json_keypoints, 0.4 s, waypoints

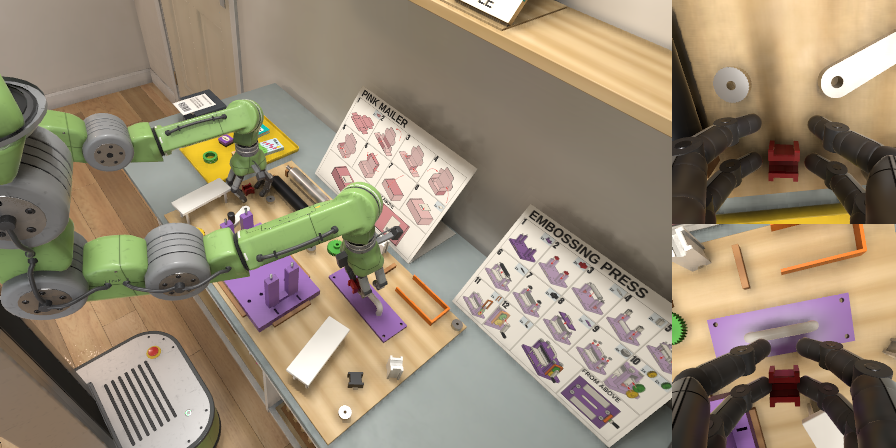R 555 -367 126, 21 -5 -98, -22 -98 0, 20, tips 18 -18 146, 18 18 147, -18 18 147, -18 -18 147. L 548 93 28, 0 0 -100, -99 16 0, 37, tips 18 27 147, 18 -26 147, -18 -27 147, -18 27 147. Base. Camera 114 -695 895, 48 47 -74, 77 -63 9
{"right": {"points": [529.9, -361.5, 243.6, 559.4, -347.8, 126.4, 550.8, -386.8, 126.4], "thumb": [18.4, -17.8, 146.5], "index": [18.4, 18.2, 146.9], "middle": [-18.4, 18.4, 146.8], "ring": [-18.4, -18.4, 146.7]}, "left": {"points": [547.6, 93.0, 148.0, 519.4, 97.2, 28.0, 575.7, 88.2, 27.9], "thumb": [18.4, 26.7, 146.6], "index": [18.4, -26.4, 146.6], "middle": [-18.4, -26.6, 146.7], "ring": [-18.4, 26.7, 146.7]}, "base": [0.0, 0.0, 0.000]}

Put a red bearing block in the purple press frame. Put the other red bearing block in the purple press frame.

{"right": {"points": [530.0, -359.4, 252.7, 558.5, -345.1, 135.4, 550.4, -384.1, 135.4], "thumb": [18.4, -18.0, 145.9], "index": [18.4, 18.0, 147.0], "middle": [-18.4, 3.9, 141.3], "ring": [-18.4, -3.8, 141.1]}, "left": {"points": [547.7, 93.2, 148.0, 523.9, 96.3, 28.0, 571.2, 89.1, 28.0], "thumb": [18.4, 21.7, 146.6], "index": [18.4, -21.4, 146.6], "middle": [-18.4, -21.6, 146.7], "ring": [-18.4, 21.7, 146.7]}}
